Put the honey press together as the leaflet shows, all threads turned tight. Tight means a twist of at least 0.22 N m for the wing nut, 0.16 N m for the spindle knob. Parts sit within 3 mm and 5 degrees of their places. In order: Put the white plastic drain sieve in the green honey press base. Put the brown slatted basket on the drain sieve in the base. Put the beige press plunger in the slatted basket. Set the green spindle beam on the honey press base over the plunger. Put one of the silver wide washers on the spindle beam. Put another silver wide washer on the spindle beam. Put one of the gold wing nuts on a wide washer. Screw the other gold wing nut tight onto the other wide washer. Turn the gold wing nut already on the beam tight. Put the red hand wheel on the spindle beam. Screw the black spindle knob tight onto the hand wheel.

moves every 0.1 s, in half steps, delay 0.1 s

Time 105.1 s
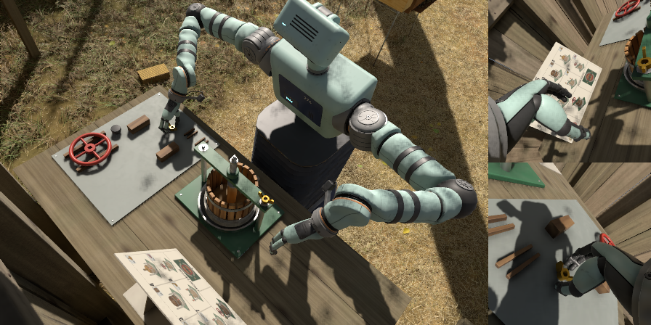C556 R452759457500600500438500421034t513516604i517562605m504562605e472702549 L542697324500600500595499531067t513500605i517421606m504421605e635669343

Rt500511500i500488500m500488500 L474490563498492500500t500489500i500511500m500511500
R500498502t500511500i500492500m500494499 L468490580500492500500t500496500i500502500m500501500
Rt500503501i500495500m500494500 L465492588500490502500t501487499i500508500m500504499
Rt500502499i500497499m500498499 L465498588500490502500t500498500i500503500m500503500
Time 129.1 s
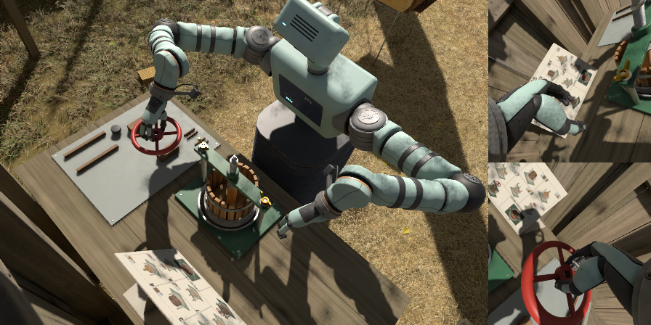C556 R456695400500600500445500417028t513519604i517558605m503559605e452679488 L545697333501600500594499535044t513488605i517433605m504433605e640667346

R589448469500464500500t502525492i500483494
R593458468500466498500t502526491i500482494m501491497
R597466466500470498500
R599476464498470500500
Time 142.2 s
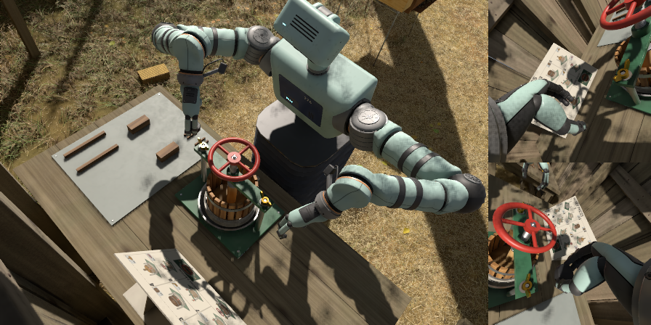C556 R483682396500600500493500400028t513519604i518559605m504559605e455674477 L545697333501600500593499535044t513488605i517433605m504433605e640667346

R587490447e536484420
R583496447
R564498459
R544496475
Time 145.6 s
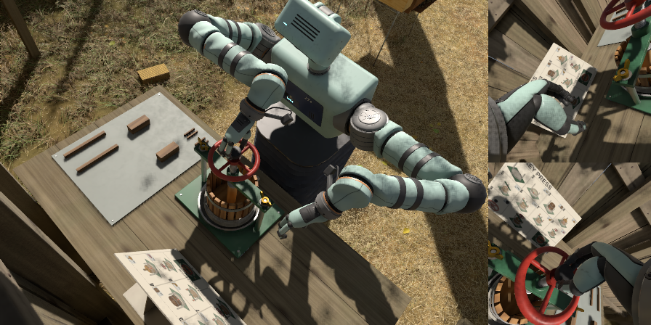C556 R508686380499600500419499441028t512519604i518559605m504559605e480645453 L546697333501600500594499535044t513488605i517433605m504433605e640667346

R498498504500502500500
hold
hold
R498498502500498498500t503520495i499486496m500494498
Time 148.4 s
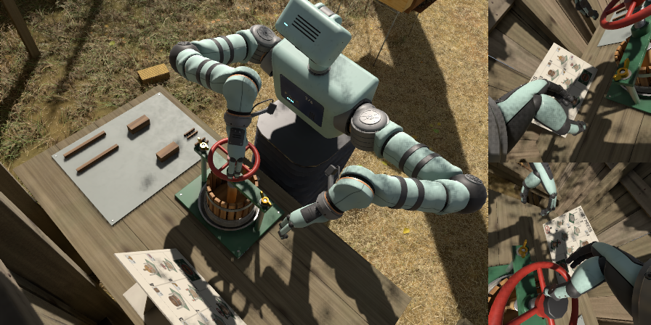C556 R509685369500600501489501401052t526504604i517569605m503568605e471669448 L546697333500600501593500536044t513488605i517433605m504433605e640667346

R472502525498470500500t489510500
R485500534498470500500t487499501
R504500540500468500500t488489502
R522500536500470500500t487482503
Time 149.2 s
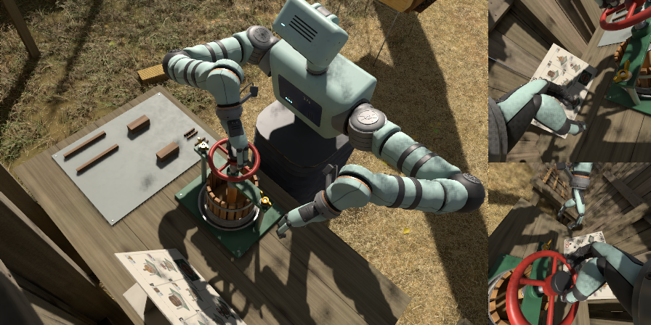C556 R511686377500600500533500406051t498505602i517569605m503568605e466677451 L545697333501600500594499535044t513488605i517433605m504433605e640667346

R524500475500472498500t512499502
R509500471500470498500t515507502
R497502470500470500500t509515501
R486502477500472500500t500520501
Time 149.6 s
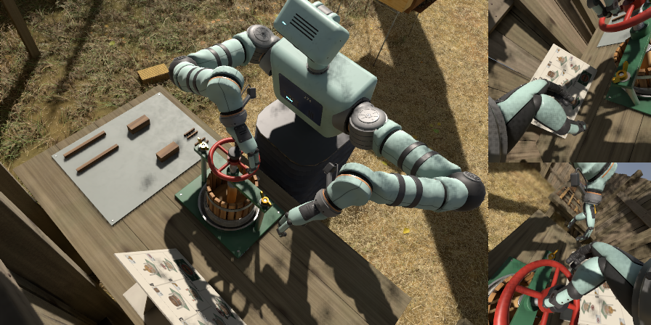C556 R515685374500600500553500415065t522491603i517569605m503568605e470680446 L545697334501600500594499535044t513488605i517433605m504433605e640667346

R475502489498472500500t493520501
R468504505498470500500t487516501
R466504522498468500500t481511501
R475504531498468500500t476504502
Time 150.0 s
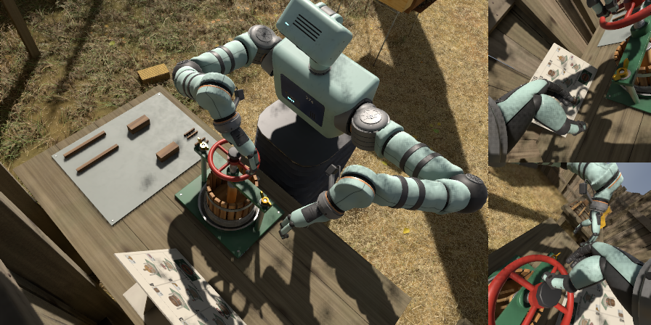C556 R513685373500600500569500428039t538517601i517569605m503568605e472682444 L547697333500600500593500536044t513488605i517433605m504433605e639667346

R485504534498468502500t473495503
R501504530500468502500t472489504
R512504523500468500500t473483503
R521506512500470500500t475481502
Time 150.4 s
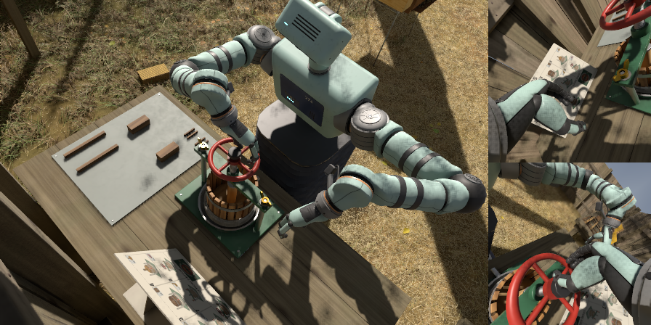C556 R513685380500600500584500445031t524525602i517569605m503568605e470683446 L546697333500600500594499535044t513488605i517433605m504433605e639667346

R524506499500472500500t474482499
R521506486500482500500t475484497
R511506475t475489496e525506473
R502504478
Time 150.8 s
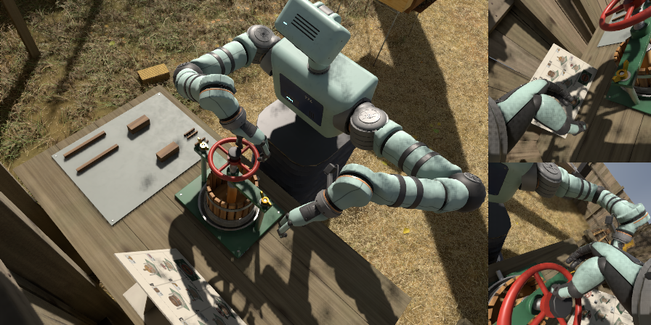C556 R519685380500600500591500458049t516507604i517569605m503568605e473683442 L546697334500600500594500535044t513488605i517433605m504433605e639667346

Rt473497496
hold
Rt477492496
hold
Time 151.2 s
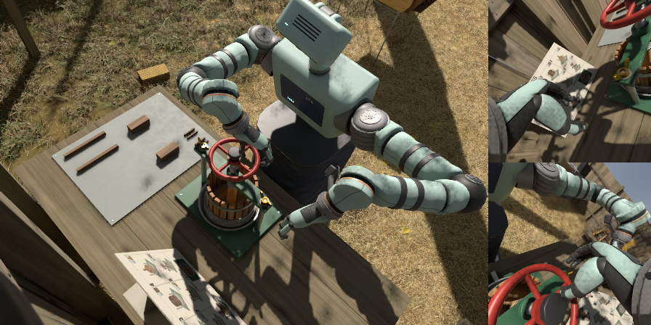C556 R520686377500600500591500459042t498514602i517569605m503568605e475683440 L546698332500600501593499536044t513488605i517433605m504433605e639667346

R495498509498498500500t496490498
Rt503493500
Rt508494501
R500496504t512495503
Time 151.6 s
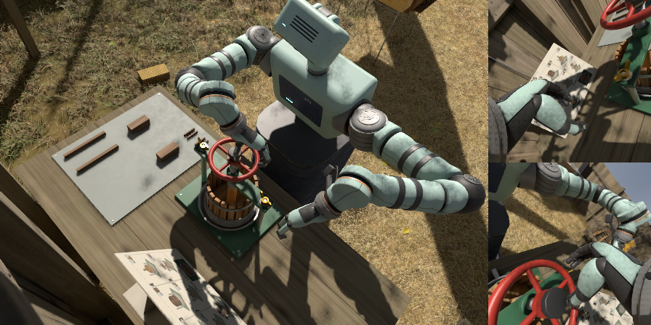C556 R519686377500600500592500460048t488508600i517569605m503568605e475683440 L545697333501600500594499535044t513488605i517433605m504433605e640667346

Rt515497504
Rt518498504
R498496504t520499504
R493496495t522499504
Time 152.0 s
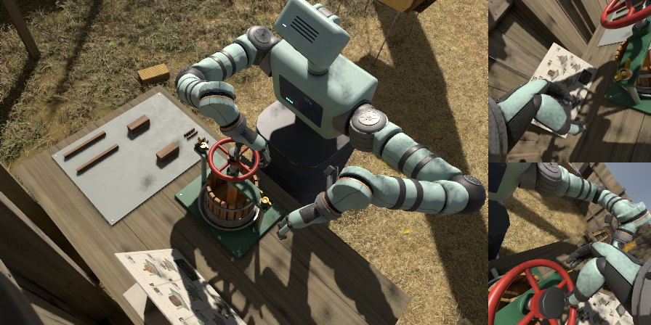C556 R519686376500600500592500461047t493509601i517569605m503568605e475683440 L545697333501600501594499535044t513488605i517433605m504433605e640667346

R485498488t523498503
R475500491t521498502
R468502499t522496501
R467502513t520493500
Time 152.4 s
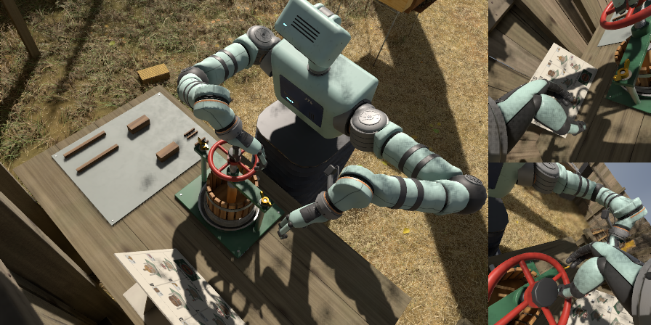C556 R515686373500600500592500461040t509516604i517569605m503568605e477682439 L546697333500600500594499535044t513488605i517433605m504433605e640667346

R472502525t518489500
R484500538t519487500
R500498542t518491499
R518496534t512500499
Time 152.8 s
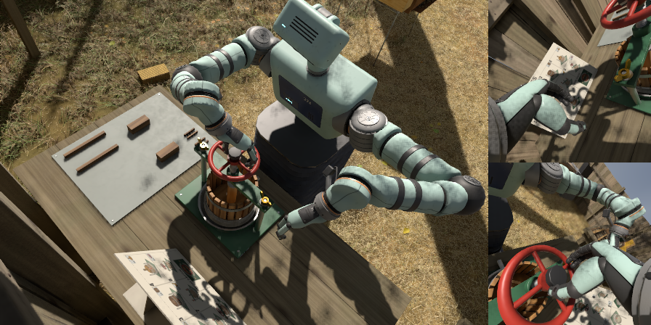C556 R510686378500600500592500460052t523504604i517569605m503568605e473683442 L545697333501600500594499535044t513488605i517433605m504433605e639667346

R528498519t496503500
R530500503t486505501
R525500493t485505501
R518498484
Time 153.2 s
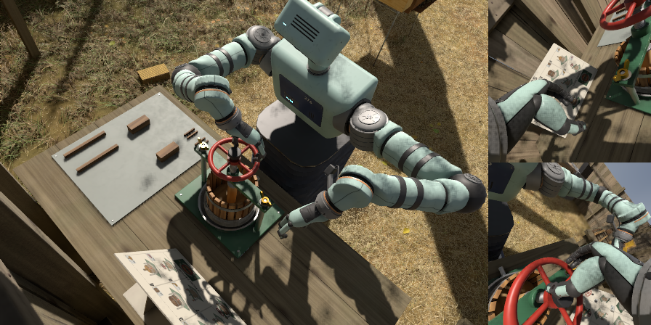C556 R516686381499600500592500460050t521506604i517569605m503568605e472684443 L546697333500600500594499535044t513488605i517433605m504433605e640667346

R512498477t493505500
R499498470t490506500
R485498469t487505500
R470500479t484500500
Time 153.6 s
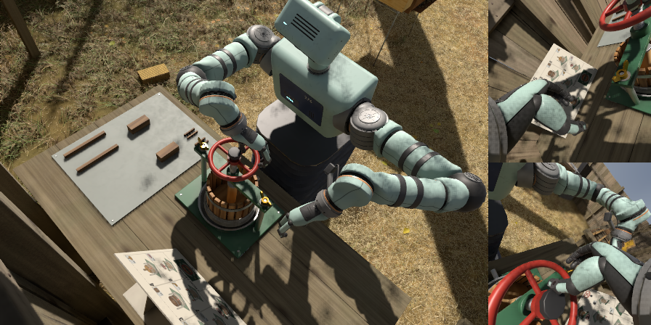C556 R519686376500600500591500459041t523515604i517569605m503568605e476683440 L546697333500600500594500535044t513488605i517433605m504433605e640667346

R461500494t486493500
R463500514t490489500
R473498527t495488500
R489496533t500492500
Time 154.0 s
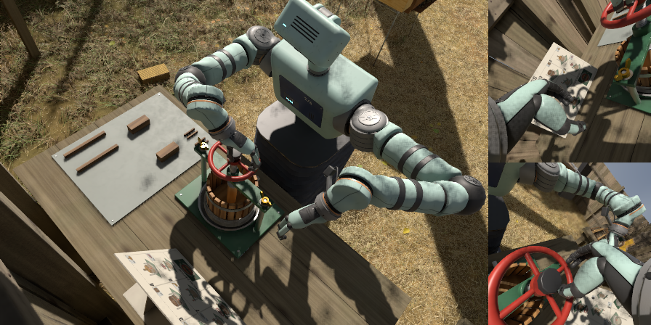C556 R511687375500600500591500460045t505511604i517569605m503568605e474682441 L545697333501600500594499535044t513488605i517433605m504433605e639667346

R504496534t503495500
R517496528t506498501
R521498524t507501501
R513498527t509505501e493512507
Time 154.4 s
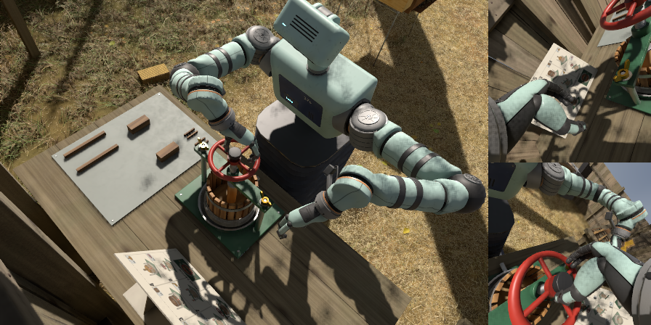C556 R512687381499600499591500460054t506502604i517569605m503568605e471683444 L545697333501600500594499535044t513488605i517433605m504433605e640667346

R496498523t507508501e493512507
R474496497
R464496480t500503500
R476498486
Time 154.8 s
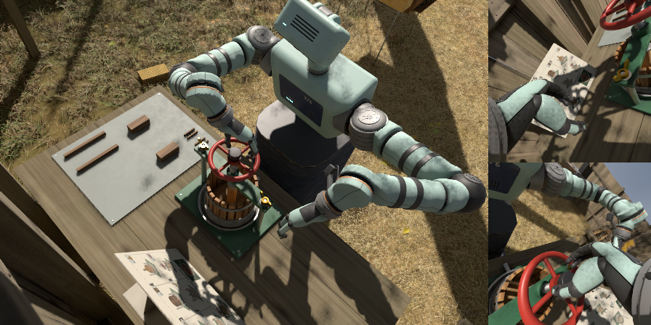C556 R510686382500600500592500460047t514509605i517569605m503568605e470685445 L546697333500600500594499535044t513488605i517433605m504433605e640667346

R494498499
hold
hold
hold
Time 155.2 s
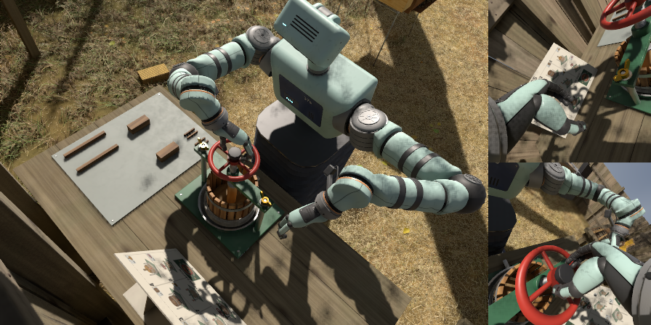C556 R508687381500600500592500460046t513510604i517569605m503568605e470684445 L546697333501600500594499535044t513488605i517433605m504433605e640667346

R500498502t500501500i500499500m500499500
R500500502t500507500i500493500m500494500
R500498502t500512500i500488500m500488500
Rt500512500i500488500m500489500
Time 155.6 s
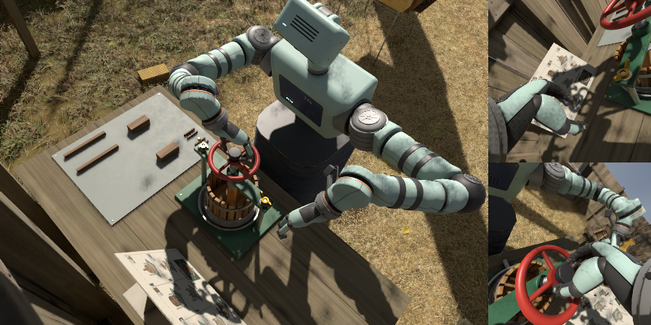C556 R508687380500600500592500460040t513513604i517565605m503565605e470684445 L545697333501600500594499535044t513488605i517433605m504433605e640667346

R500496504t500506499i500496499m500498500
R500496504t501516496i500491498m500498499
Rt502527491i500484495m500494497
R500496504500504500500t503528490i500483495m500493497
R502496504500526500500t503529490i499480494m500490497
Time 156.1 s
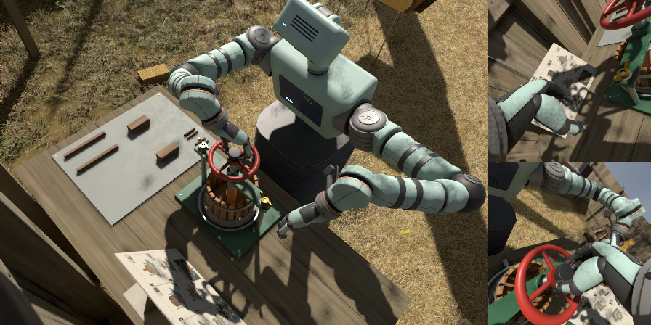C556 R508687380500600500591500460029t513519604i518561605m503560605e470684445 L545697333501600500594499535044t513488605i517433605m504433605e640667346

R502496504500552500500i499479494
R502496504500562500500m501490497
R500496502500562500500t504529489i499481494
R500496502500562500500e486492522
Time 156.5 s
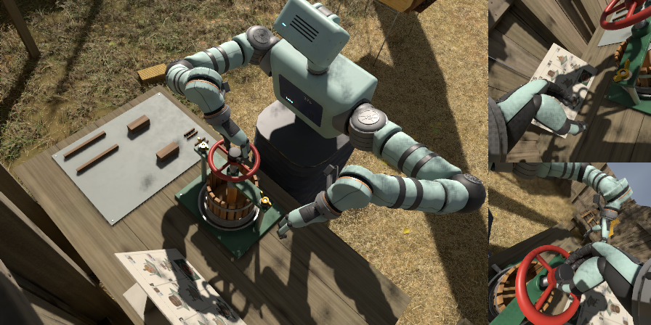C556 R508687380499600500573501432028t512519604i519559605m503559605e466684449 L545697333501600500594499535044t513488605i517433605m504433605e640667346

R500496502498564500500t505528490i498482494m500492497
R500496502498564500500
R500496502500564498500t505526491i498483495m500492498
R500496502500562498500i499484495
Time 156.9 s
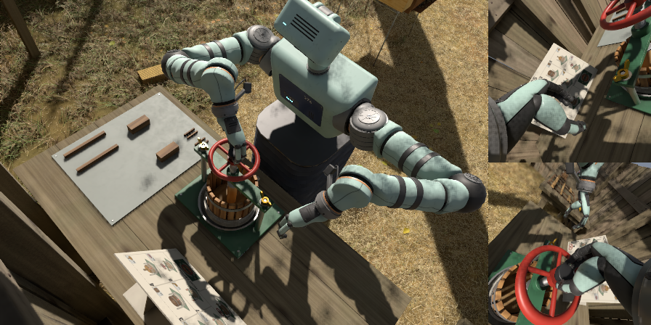C556 R508687380499600500533500405028t512519604i518559605m503559605e464679454 L545697333501600500594499535044t513488605i517433605m504433605e640667346

R500496502500562500500m500493498e508454503
R500496502500564500500t504525492
R500496502500564500500
R500496502500564500500i499485495
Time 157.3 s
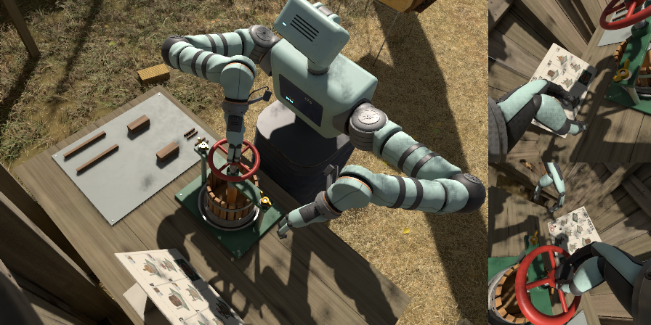C556 R508687380500600500484500401028t513519604i518559605m503559605e465668456 L545697333501600500594499535044t513488605i517433605m504433605e640667346

R500496502500564500500t503524493
R500496502498564500500e539444488
R500496502498562500500t504525492
R500496502500562500500
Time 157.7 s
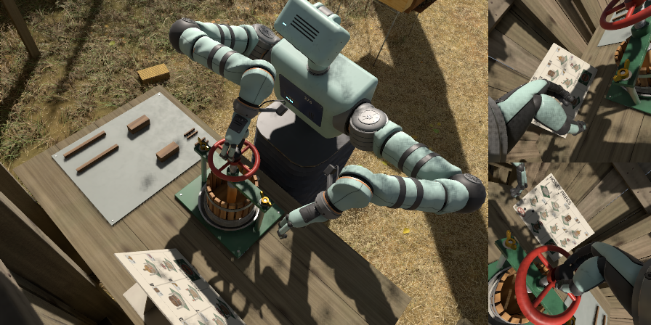C556 R508687380500600500439500421028t513518605i518559605m503559605e473653455 L546697333501600500594499535044t513488605i517433605m504433605e640667346

R498496502500564500500t504526491i498484495
R498496502500564500500t504527491i498483495
R500496502498564500500t504528490m501493497
R498496502498564500500e566472473
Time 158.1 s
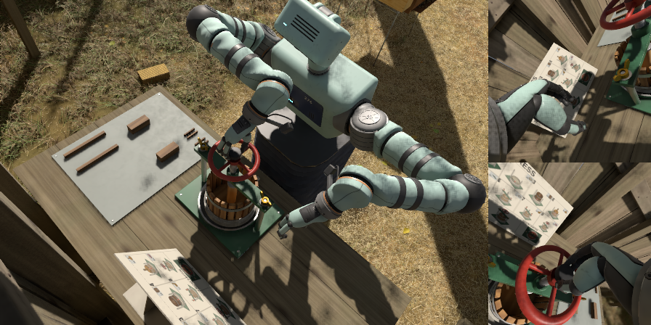C556 R508687380500600501409500458028t513518605i517559605m503558605e486641452 L546697333501600500593499535044t513488605i517433605m504433605e640667346

R498496502500558500500
R498496502500534500500
hold
R498496502500502500500
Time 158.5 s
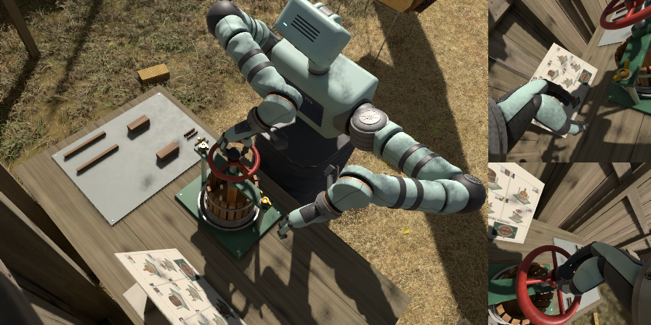C556 R508687380500600500400500497028t512519604i517559605m503559605e498635448 L546697333501600500594499535044t513488605i517433605m504433605e639667346

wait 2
Rt504522494i500487497m500494499
R498498502t501508498i500495499m500498499
Rt500499500i500501500m500501500
R498496502500496500500t500499500
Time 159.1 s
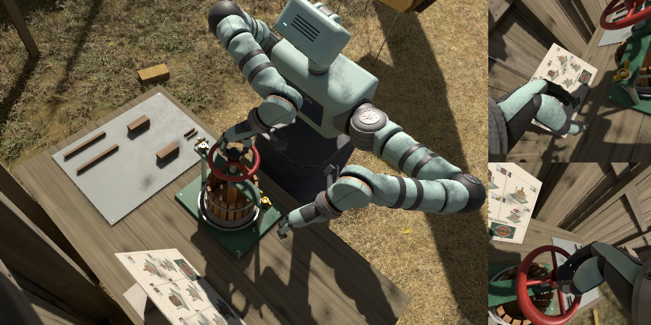C556 R508687380500600500400500498029t512517604i517559605m503559605e499635448 L546697333501600500594499535044t513488605i517433605m504433605e639667346

R500496504500478500500t500499500i500502500m500502500
R500498504500456500500t501499500i500503500m500503500
R500498504500434498500t500495499i500506500m500506500
R500498504500418498500t501492499i500508500m500508500e409562518
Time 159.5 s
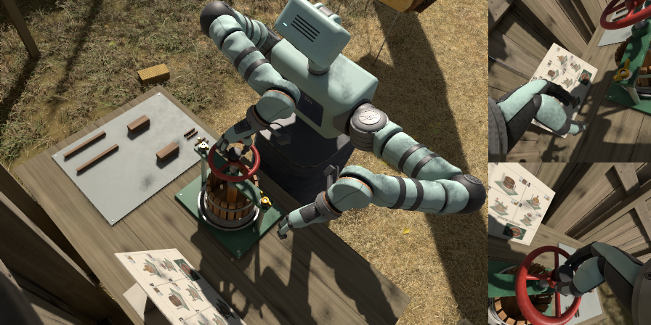C556 R508687380500600500406500467036t512514604i517563605m503563605e489639451 L546697333500600500594499535044t513488605i517433605m504433605e640667346

R500496504500412500500t501494500i500505500m500506500
R502496504500412500500t501498500
R502498504500412500500e427596512
R500498502500412500500
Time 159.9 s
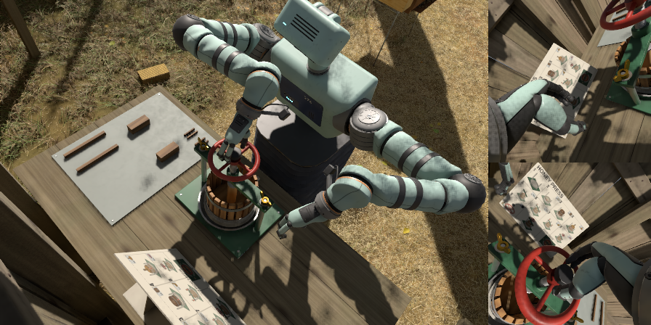C556 R508686380500600500448500415047t513509604i517568605m503568605e471656455 L545697333500600500594499535044t513488605i517433605m504433605e640667346

R500498502500412498500
R500498504500412498500
R501498506500412500500e483584492
R502498504500410500500
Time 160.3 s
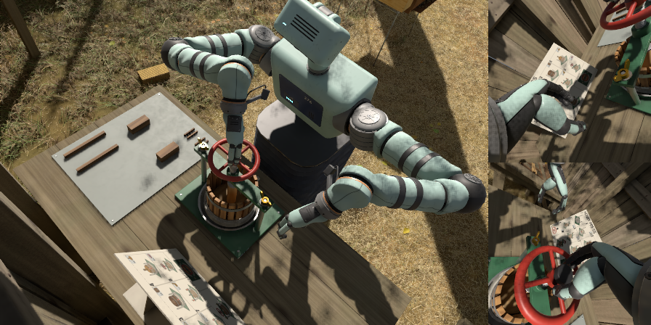C556 R508686380500600500504500400047t513509604i517568605m503569605e464671456 L545697333501600500594499535044t513488605i517433605m504433605e640667346

R500500502500410500500
R500498504500418500500
R502498504498450500500
R502498504498482500500
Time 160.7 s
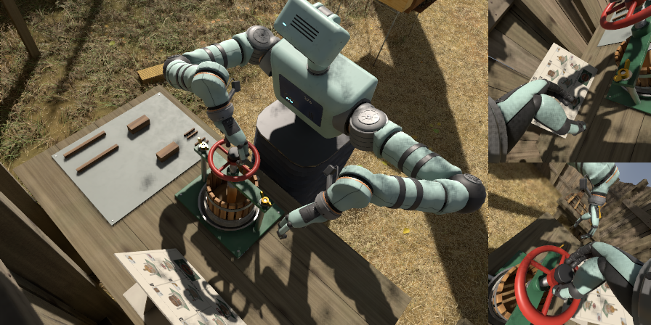C556 R508687380501600500564500423047t513509604i517568605m503569605e465684451 L545697333501600500594499535044t513488605i517433605m504433605e640667346

hold
hold
R498498502500502502500t500504500i501497500m500498500
Rt500510500i501492500m500492500
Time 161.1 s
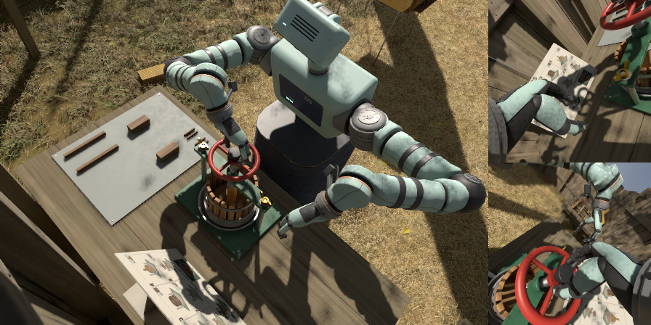C556 R508687380500600500565500424046t513509604i517568605m503569605e465684451 L545697333501600500594499535044t513488605i517433605m504433605e640667346

Rt500513500i500488500m500488500
R500496504t500505500i500495500m500494500
Rt500506499i500497499m501500500
Rt501517496i499490497m500499499
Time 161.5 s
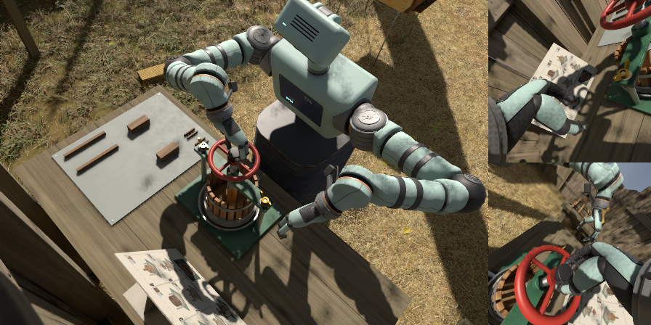C556 R508687380500600500564500424031t513517604i518561605m504561605e465683451 L545697333501600500594499535044t513488605i517433605m504433605e640667346

Rt502527492i499483495m500494498
R502496504500504500500t503527491i499483495m500494498
R502496502500524500500t503528490i499480494m500491497
R502496502500546500500t503528490e491490513
R500496502500556500500
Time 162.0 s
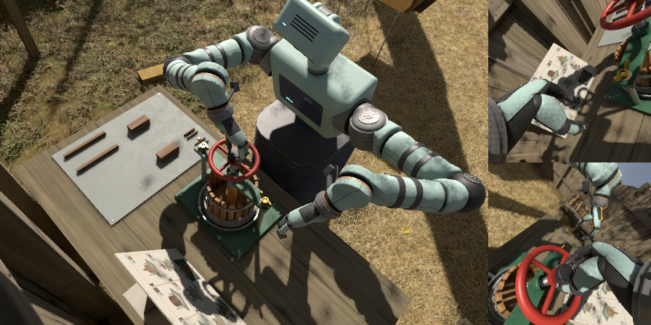C556 R508687381500600500558500419028t512519604i518560605m503560604e465683452 L545697333501600500594499535044t513488605i517433605m504433605e640667346

R500496500500560500500t506528490
R498496500498560500500
R498496500498556500500t509529489
R496496500500542500500
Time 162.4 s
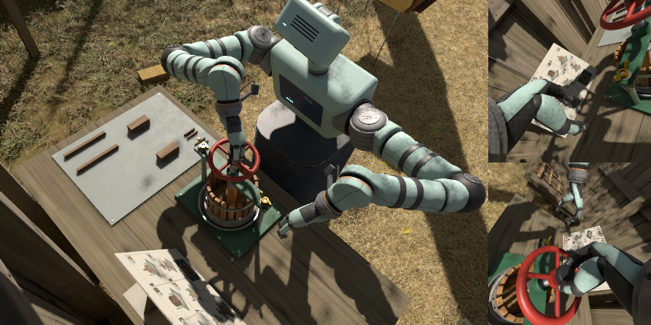C556 R509687380500600500513500401027t507519604i518559605m503560604e464673456 L546697333501600500594499535044t513488605i517433605m504433605e640667346

R496496502500528500500t512528490i499483495m501492498
R500498502500492500500
hold
Rt513528490
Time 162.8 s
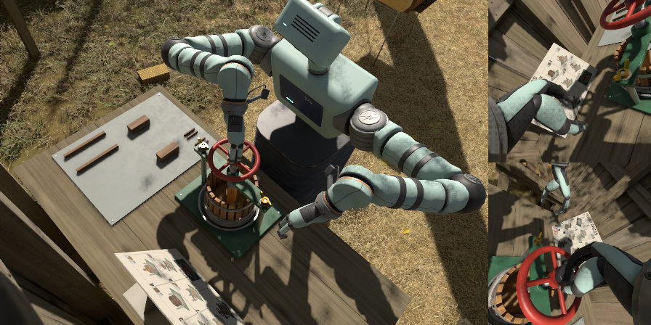C556 R509687380500600500503500400027t507519604i519558605m503560605e464672456 L546697333501600500594499535044t513488605i517433605m504433605e640667346

hold
hold
R502498502500516500500t512527491
R502498502500532500500t512526491i498484495m500493498
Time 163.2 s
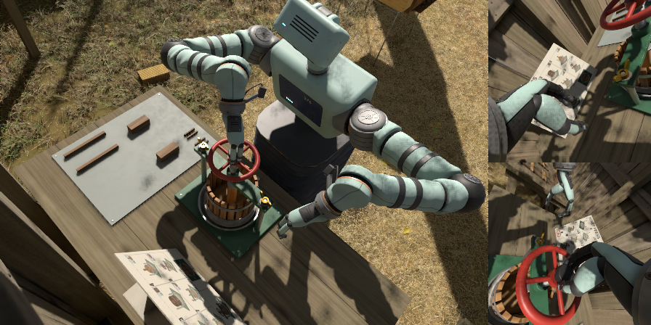C556 R508687380500600500506500400027t509519604i519559605m504559605e464672456 L545697333501600500594499535044t513488605i517433605m504433605e640667346

R502498502500538500500t513525492
R500498502500538500500i497485495
R500498502500500500500t517524493i497486496
Rt518524492
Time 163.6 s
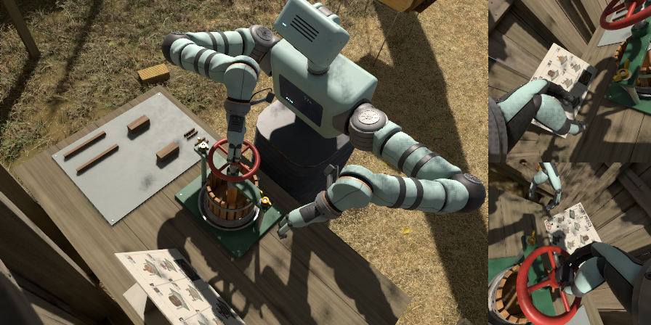C556 R508687380500600500481500402027t506520604i519558605m504560605e466666456 L546697333501600500594499535044t513488605i517433605m504433605e640667346

Rm500494498
hold
hold
Rt514524493
R504496504t508511498i499493498m500497499
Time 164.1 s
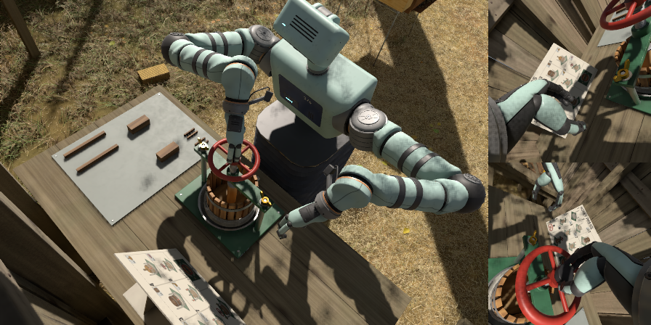C556 R508687380500600500488500401027t507519604i519559605m503559605e465667456 L545697333501600500594499535044t513488605i517433605m504433605e640667346

Rt500499500i500501500m500501500
hold
R502496504t501499500i500502500m500502500
Rt501498500i500502500m500502500
R500492502t501497500i500503500m500503500
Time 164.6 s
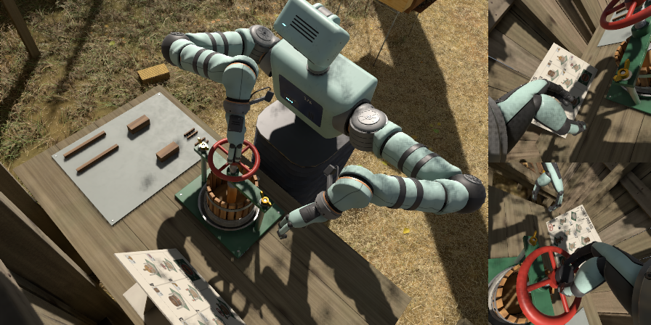C556 R509687380500600500487500401032t507517604i519561605m503561605e465667456 L546697333501600500594499535044t513488605i517433605m504433605e640667346

R500476502t503490500i500508500m500509500
R499458506t504487500i499513500m500514500
R486452524500504500500t504484500i499517500m500517500
R471454545500506500500i499512500
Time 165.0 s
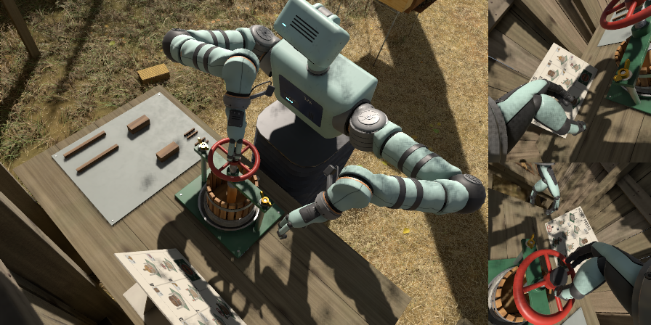C556 R508681381500600501487501401052t510507604i519571606m503572605e466664457 L546697333501600500594499535044t513488605i517433605m504433605e640667346

R456470565498510500500t502493500m500506500
R448486578498512500500
R444496582500512500500e468508578
R444500582502512500500e472514579
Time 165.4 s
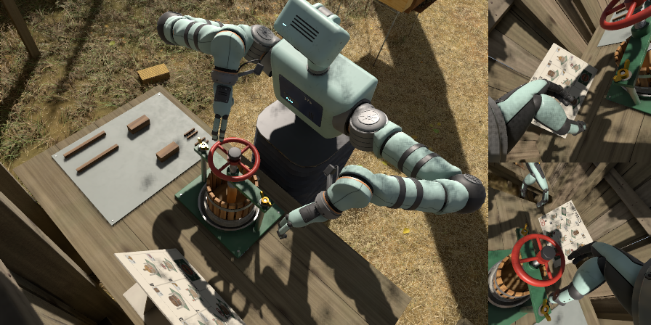C556 R498676395500600499479499402070t512498604i518580606m503581605e461660470 L545697333501600500594499535044t513488605i517433605m504433605e640667346

R446500582502510500500
R446500580502510500500
R446500580502510500500
R450500576502508500500
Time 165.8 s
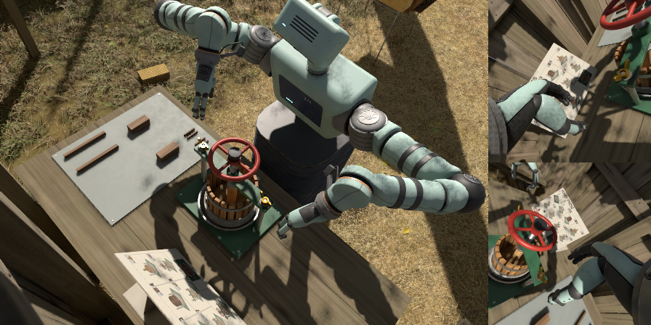C556 R486676413501600499471500404071t513497604i518580606m503581605e456662490 L545697333500600500594499535044t513488605i517433605m504433605e640667346

R460500560502506502500
R474500541502504502500
R488498519500502500500
R497498506500502500500
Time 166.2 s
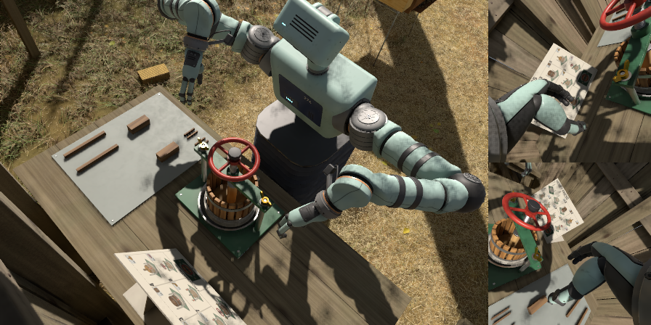C556 R478677424500600499467500406071t513497604i518580606m503581605e456665507 L545697333501600500594499535044t513488605i517433605m504433605e640667346

R500498502
hold
hold
hold
L507518511500506502500
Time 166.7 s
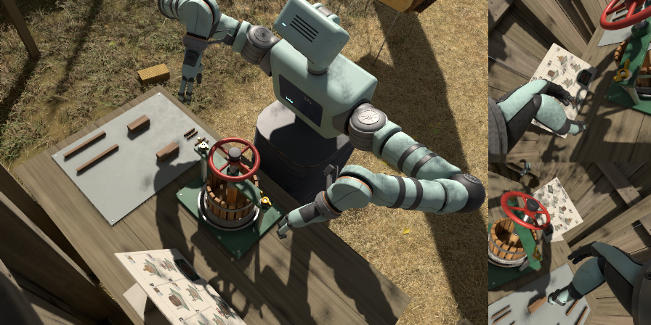C556 R478677424500600500467500406071t513497604i518580606m503581605e456664507 L545697333501600500594499535044t513488605i517433605m504433605e640667346

L516544520501514506500
L525566530503522508500
R502496502 L528580535503526508500
L528586539503528510500
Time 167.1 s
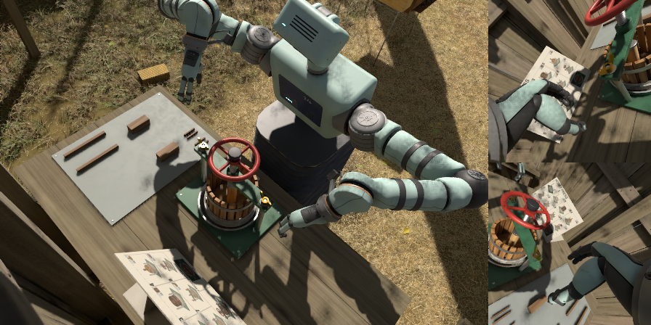C556 R478677424500600500467500406071t513497604i518580606m503581605e456664507 L548707337497600501597502526044t513489605i517433605m504433605e646667350

L525586544503530512500
L517580546503530512500
L511572551503532510500
L505560552501532510500
